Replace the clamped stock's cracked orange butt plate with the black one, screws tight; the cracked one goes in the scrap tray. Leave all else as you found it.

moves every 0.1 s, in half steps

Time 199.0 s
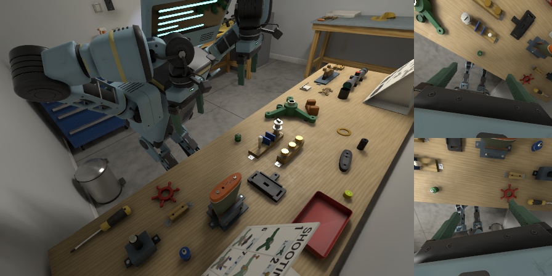C540 R479586374500600499449499414110e405532353 L531573417501600500449501414110e546540489

hold
R500494500e498490504 L498492501e508508494
R498478501499500498500e494470512 L498476501e515516483
R498458501e492450519 L498460501499500498500e514508479
R498446501e490442520 L498448501e507496480
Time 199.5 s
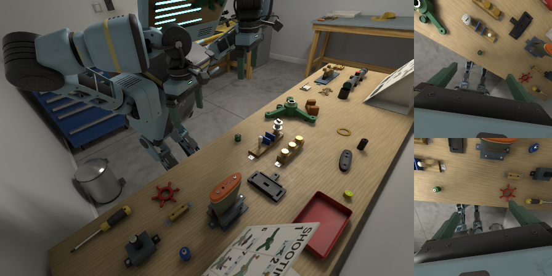C540 R479579374501600498449499414110e403526355 L530566417502600499449500414110e548541487

R498444501e493442518 L498444501e498488481
R498454501500500500500e495446514 L500454500e496484485
R502464499e499448511 L502466499e497480492
R503480498501500502500e505452506 L504482499e497478500
R503498498e508474501 L506500498501500502500
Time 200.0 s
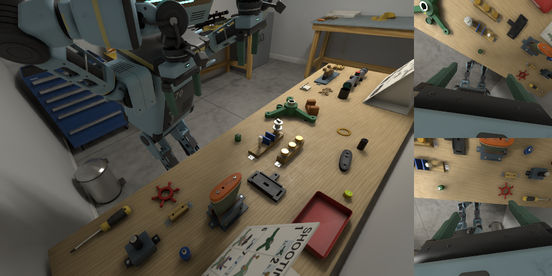C540 R479569374500600499449499414110e403512359 L531556417502600499449500414110e547537484

hold
L502506499
hold
hold
B500500499
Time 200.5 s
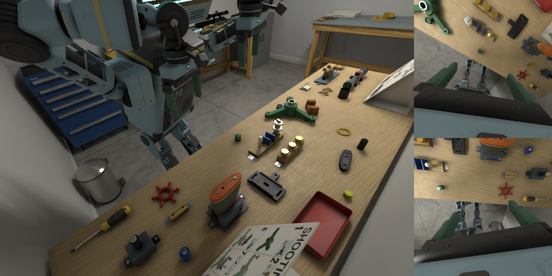C540 R479570374500600499449499414110e403511359 L531557417501600500449500414110e547537484

B501501492
B503501481
B506502469
B508502457
B509503447
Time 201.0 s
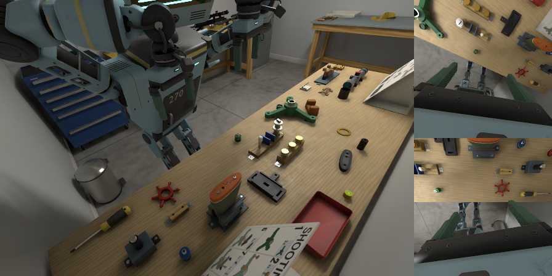C540 R471570370500600499440499420110e396511362 L527557407501600500440500420110e550537474

B510503438
B512504432
B513504426
B513504423
B513504422
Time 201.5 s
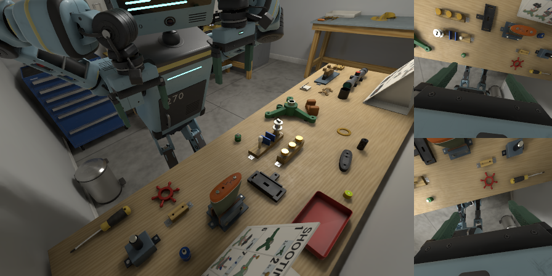C540 R449570363500600499421499439110e374511375 L513557384501600500421500439110e553537444

B513504422
B513504424
B512503429
B512503434
B510503442
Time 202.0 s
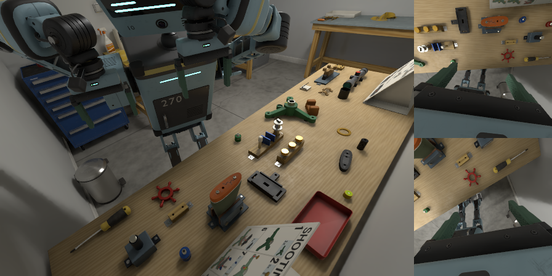C540 R425570362500600499407499462110e356511393 L493557365501600500407500462110e547537412

R500500500 B508503452
B506502463
L500500503500500500500 B504502474
L500500500 B502501486
hold
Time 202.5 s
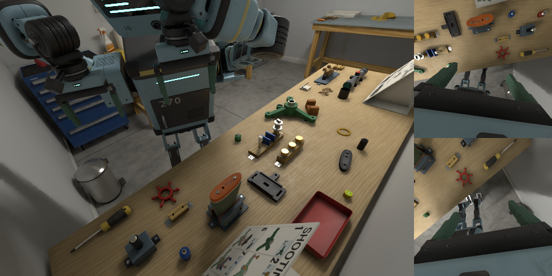C540 R416570363500600499404499472110e350511404 L484557360501600500404501472110e541537398

hold
hold
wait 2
R499500498500502500500
R491498495499504498500
R481494492498508497500
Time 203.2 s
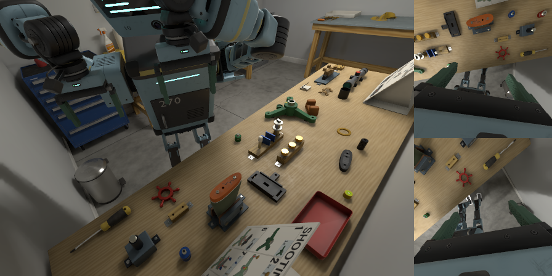C540 R416570363500600499404499473110e350511404 L484557360501600500404500472110e541537398

R470490488496514498500
R462490484495518496500
R453490478495522494500
R445490477495526494500
R435490477494530492500
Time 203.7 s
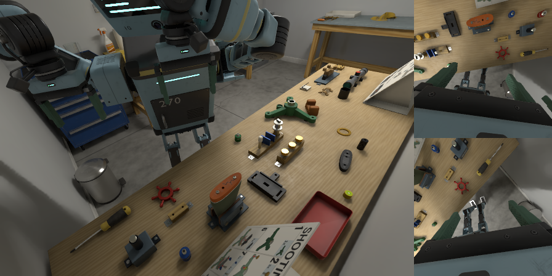C540 R405567358504600494400503491110e341517408 L484557360501600500404500472110e541537398

R430494478495534491500e454536533
R426500479497536490500
R421506480497538490500
R421514480499538488500
R423524481502538486500
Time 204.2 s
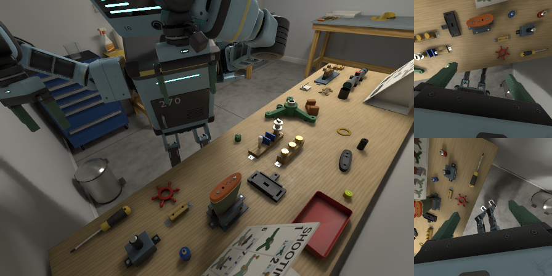C540 R384567352512599488404514524110e328530416 L484557360501600499404500472110e541537398

R430532481503536485500
R438542482506534485500e463580501
R450550481510532487500e468586492
R463556478511530489500e477588480
R475562477513528490500e486584473
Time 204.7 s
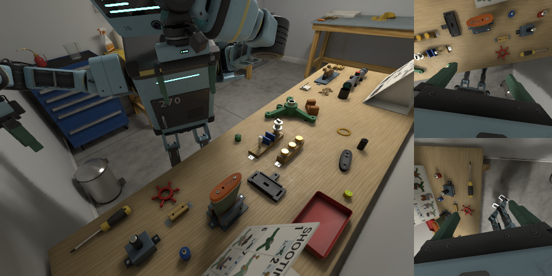C540 R369579347522597489419525554110e319552415 L484558360501600500404500472110e541537398

R489562473513524490500e494578466
R504562472512520493500e501576456
R518558471513516497500
R530552467513512500500e518562438
R538548468512510503500e529554432
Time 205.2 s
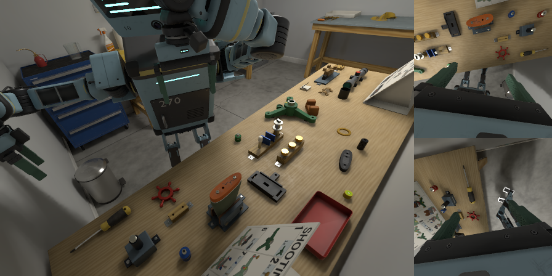C540 R370595339527596497432521570110e320572403 L484557360501600499404500472110e541537398

R546538467509508505500e533542434
R550532469509506508500e535530438
R551524468506504511500e540520437
R552516470504504512500e541510441
R550512474504502515500e541506446
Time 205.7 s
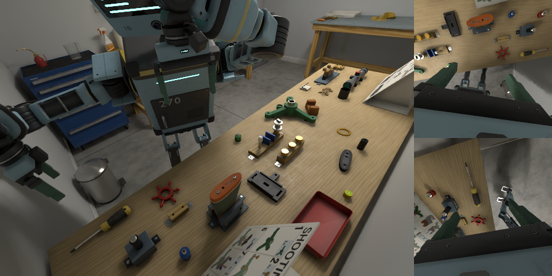C540 R382602332520598503435512575110e330579385 L484557360501600500404501472110e541537398

R547504476499502516500e543496447
R541500478498502514500e539494455
R537498482498502514500e533492464
R531496484495502514500e531488468
R527494486496502511500e528488474
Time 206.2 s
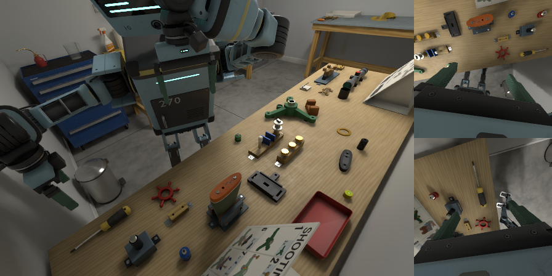C540 R394603325506600502436502577110e340578374 L484557360501600499404501472110e541537398

R521494489497502510500e523490477
R517494492496500508500e518490484
R509498495e510496493
R505496496498500501500e505496496
hold
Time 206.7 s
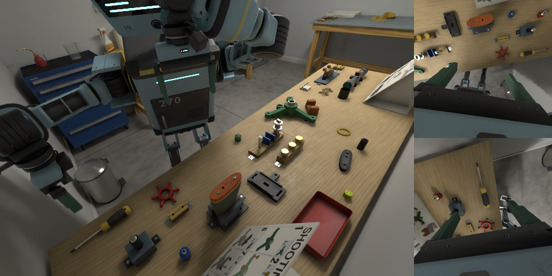C540 R397602323500600500436500577110e345576370 L484557360501600500404500472110e541537398

hold
hold
hold
R501522502500500500460e494498505
R501548502500500500460e487500510
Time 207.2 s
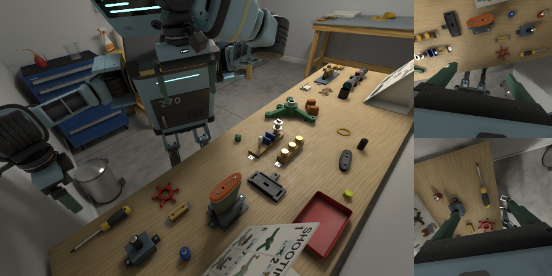C540 R398604323500600500436500577105e344576371 L484557360501600500404500472110e541537398

R498582501500500500460e485516514
R501608502500500500460e487532515
R500624503500500500472e490536513
R501620502
R501590502
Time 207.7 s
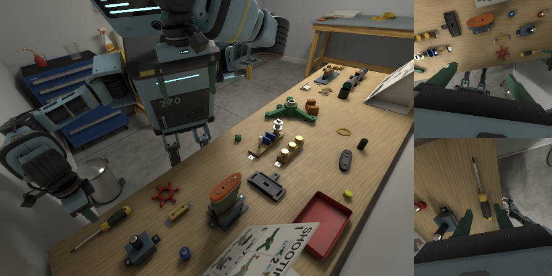C540 R398632323500600500436499577048e341583374 L484558360501600500404501472110e541537398

R501558502
R501530502
hold
hold
hold
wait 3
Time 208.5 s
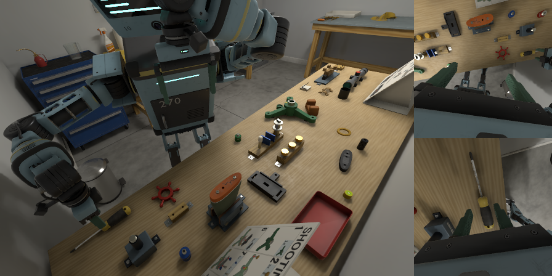C540 R398639324500600500436500577048e341586374 L484557360501600500404501472110e541537398

R497514500
R497532500502498499500
R497548500
R497554500500498500500
R497544500
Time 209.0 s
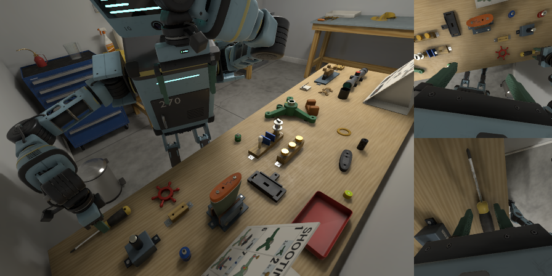C540 R397648323500600500436500576048e341589375 L484557360501600500404501472110e541537398

R500530500
R500514500
hold
hold
R500500500500500500460
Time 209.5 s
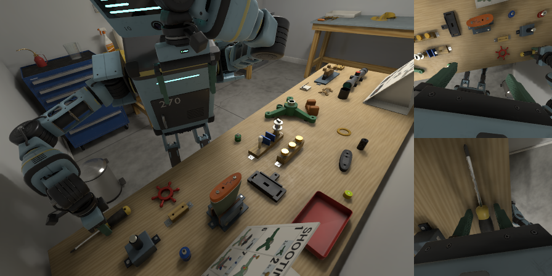C540 R397652323500600500435500576048e342590375 L484557360501600500404500472110e541537398

R500500500500500500460
R500500500500500500460
hold
hold
hold
R501482502
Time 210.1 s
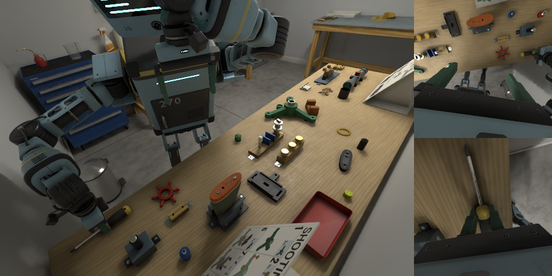C540 R397652323500600500435500576026e342590375 L484557360501600500404500472110e541537398

R507460502500500497500
R530432507504504489500
R558414513508508481500e510478487
R583406519510512474500e519476478
R599406524514514469500
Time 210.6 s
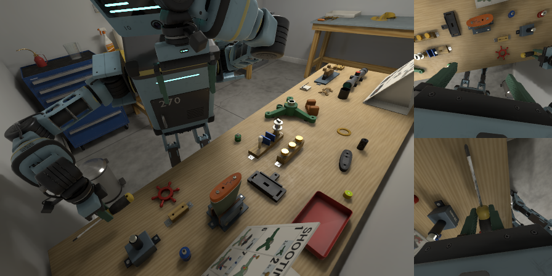C540 R408634326513599504440504580026e343585373 L484557360501600499404501472110e541537398

R609412530517514467500
R613410529519516465500 L500498500498500501460
R614412531519516465500 L500502493497498510460e518500507
R613412529519516465500 L502502483493498523460e539498515
R613412529520514464500 L506502472488496540467e565500526
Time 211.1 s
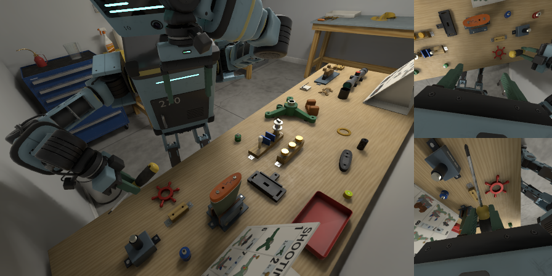C540 R438610334544588516454507588026e353584365 L484558358493600497405492471079e545536399

R613414529522512466500 L508504464482496552500e581526523
R612410527522512466500 L507502460481496557500
R605414525523512467500 L504506459483496556500
R581432521520510474500 L491522462487496545500e548580501
R555452516514506482500 L476540468492496529500
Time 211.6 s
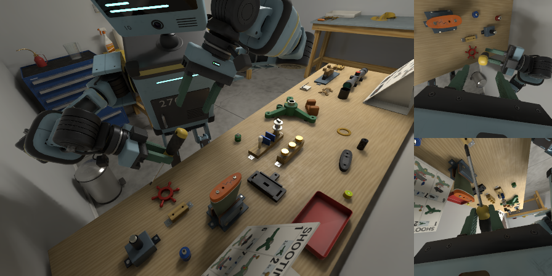C540 R466588341569568525465501594026e366584358 L484560348449584482420446473060e563550403

R526476508 L462556476495498514500
L454562483
R500500500 L462552486
L475536491
L489518496
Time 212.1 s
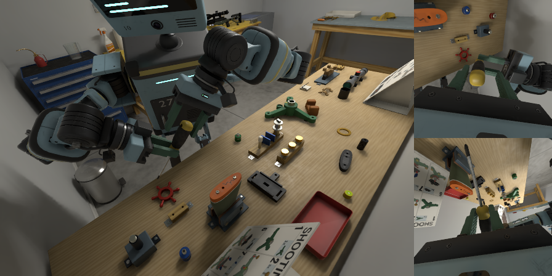C540 R469585342572564526466500594026e368584357 L475574344444580480424441473060e561559399

hold
hold
hold
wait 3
L497508500
L494516499
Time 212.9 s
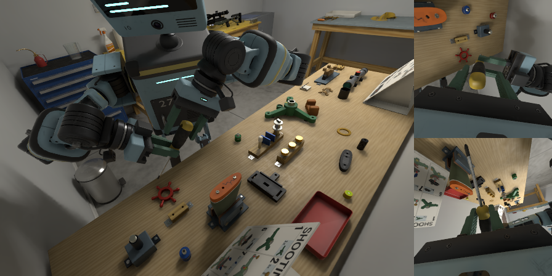C540 R470585342572564526466500594026e368584357 L474575343444581480424441473060e561560399

L489530499
L485536497501498502500
L486534498
L492522499
L496510501
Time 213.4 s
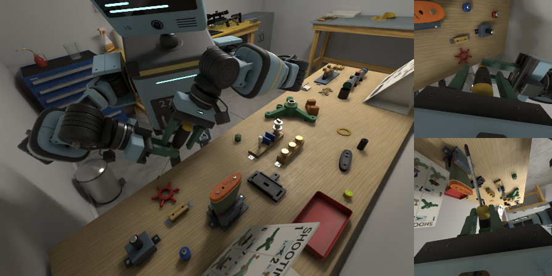C540 R470585342572564526466500594026e368584357 L471583343444580480425440472060e560564398

hold
L500500500
L500500500500500500460
L500500500500500500460
L500500500500500500460
L500500500500500500460
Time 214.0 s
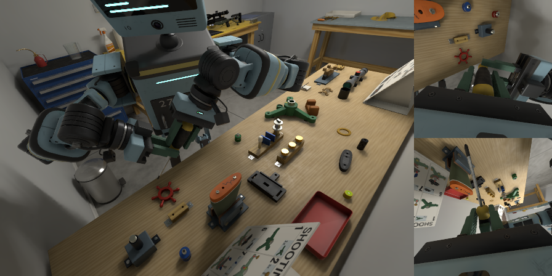C540 R470585342572564526466500594026e368584357 L471583343444580480425440472032e560564398

L500500500500500500468
hold
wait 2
R500500500500500500520
hold
hold
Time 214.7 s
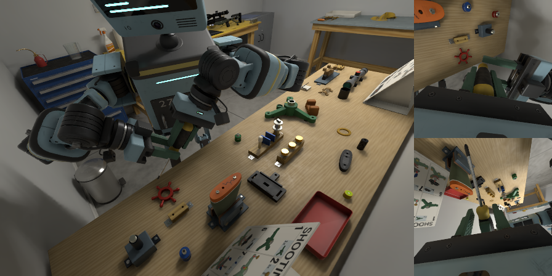C540 R470585342572564526466500594047e368584357 L471583343444580480425440472029e560564398

hold
R496496498
R488488494
R470484490497500502500
R449484486492498509500
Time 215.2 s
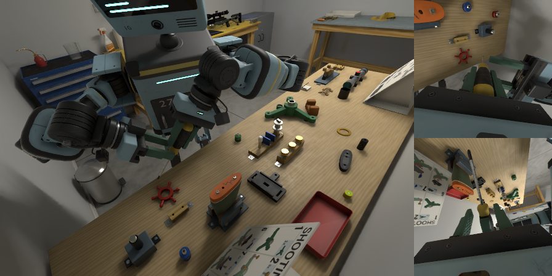C540 R465583340571566525466501594046e367583358 L471583343444580480425440472029e560564398

R439506489483492523500 L512496499501502494500
R439544496472484539500 L532492498502506483500
R444574503466478551500e499472498 L565486496504512469500
R444584505465476557500e505476496 L599478494506518452500
R444582505467476556500e509484495 L621472493512522443500
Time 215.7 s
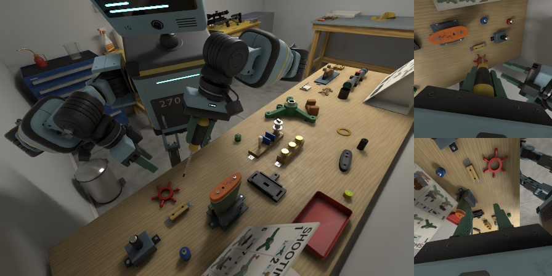C540 R449598340535593513448507585046e364576358 L488579342466593488409464479029e559557398

R444580505470474556500e511490494 L625468492515524441500
R450568503478478550500 L609472494514522446500e470430508
R467548503485484537500 L578480496511516461500e477440510
R481526502491490522500e508494497 L548486496506508478500e485460509
R491510502e503490498 L522494499503504490500
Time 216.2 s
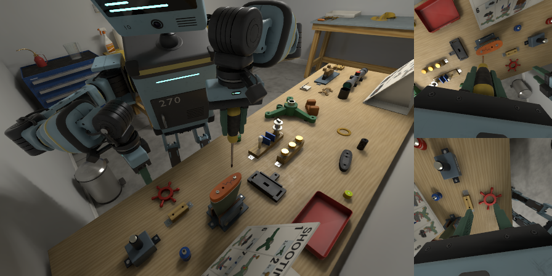C540 R440611341501600501435500576046e367574357 L509574340499600500400499491029e553541400

R497504500500500503500
hold
R501500502
hold
hold
hold
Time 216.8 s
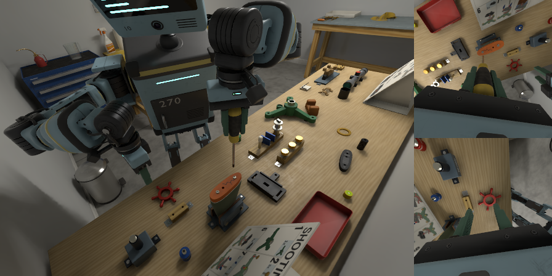C540 R440611341500600500435500576046e367574357 L509574340500600500400500491029e553541400

L503528498
L505554494
L505552494
L503530498
L500516500
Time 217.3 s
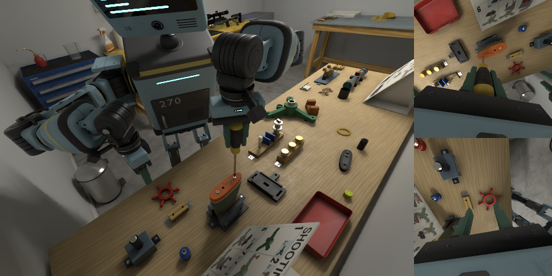C540 R440611341500600501435500576046e367574357 L510583339500600500400500491029e555546400

L500510500
L500506500
hold
hold
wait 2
L502504499500452497500
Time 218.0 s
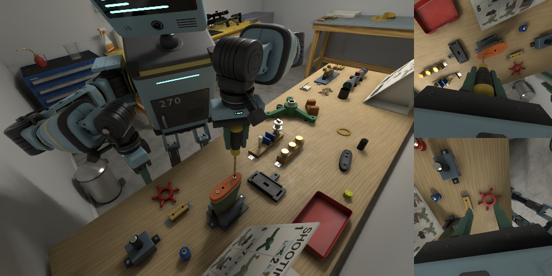C540 R440611341500600500435500576046e367574357 L510584339500600500400500491029e556547399

L502506499502404499500
L503506500502384499500e502486506
L503506500502384499500
L501504502500384497500
L500504503500384497500
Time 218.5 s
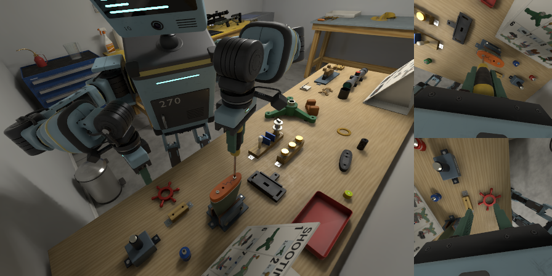C540 R440611341500600500435500576046e367574357 L510585340499600500452500412029e556544401

L500504503502384499500
L498504501503384500500e496484505
L497504500504384499500
L497504500504384499500
L499504498503384500500
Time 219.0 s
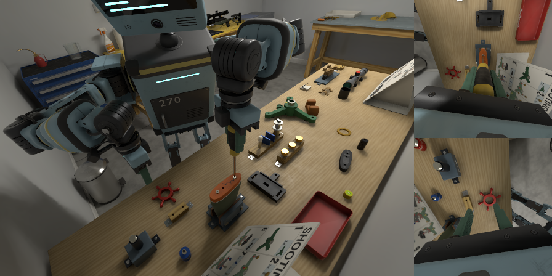C540 R440611341500600500435500576046e367573357 L510585339500600500554500416029e555540402

L499504498501386502500e494482505
L500504497501386502500
L500504497501384502500
L500504500500384500500
L498504501500386500500
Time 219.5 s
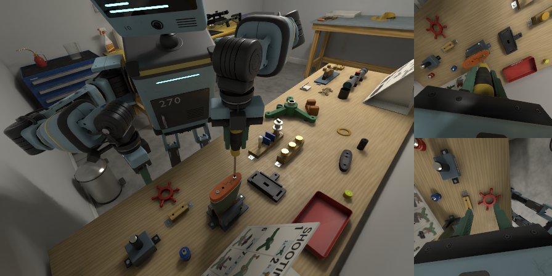C540 R440611341500600500435500576046e367574357 L510585339500600500600500507029e553535403

L498504501500386500500e492480506
L499504498503384500500
L499504498503384500500
L497504500501384502500e486476508
L497504500500386500500
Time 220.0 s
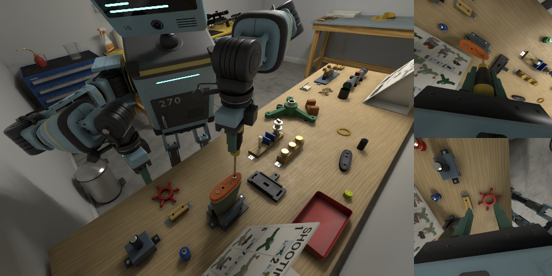C540 R440611341500600500435500576046e367574357 L510585339500600500541500591029e550530405

L497504500500394500500
L499504498500432500500
L499504498501474502500
hold
hold
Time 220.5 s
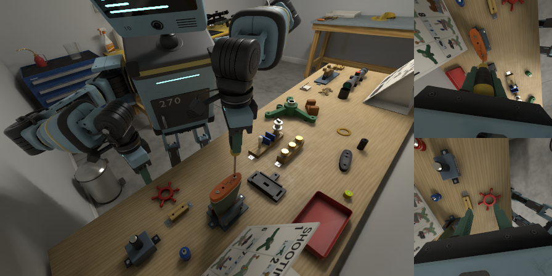C540 R440611341500600500435500576046e367574357 L510585339500600500491500600029e548527406

hold
L500496500
L500490500498510501500
L500490500498548501500
L500494500498590501500
L500500500500612500500
